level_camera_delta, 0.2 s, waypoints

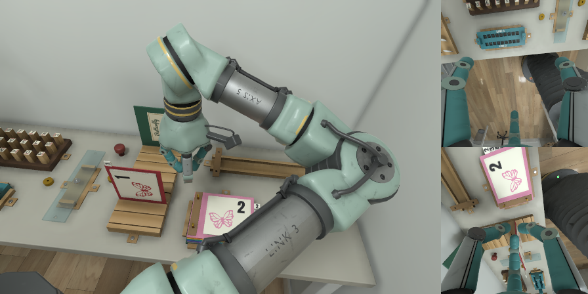R -47 398 325, 0 100 0, -78 0 -63, 15, tips 0 -16 146, 13 8 146, -13 8 146. L -608 267 290, 0 100 0, 95 0 32, 142, tips 0 82 147, 71 -41 147, -71 -41 147. Base. Camera 595, 4 71 70, 100 -5 0

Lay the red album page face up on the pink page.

R473492504500475500502t500499500i501501500m499501501 L500500500500500500500 B500500500
